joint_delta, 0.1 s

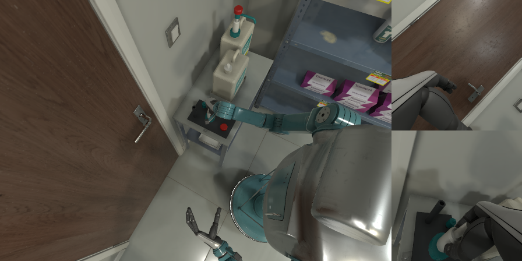R joints 23 15 -11 106 -12 -96 57, 512 -307 136, 5 6 -100, 65 -76 -2, 14, tips 15 26 124, 15 67 125, 6 44 67. L joints -20 48 -20 124 46 21 70, 377 161 261, 35 -93 7, -92 -36 -12, 96, tips 15 12 123, 21 -106 124, 4 -106 125. Torso joints 302. Base. Camera 362 143 1131, 18 -31 -93, -94 -35 -6

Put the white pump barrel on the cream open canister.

R512557539564620486376486t501519494i503481495m500500497 L500500500500500499500500
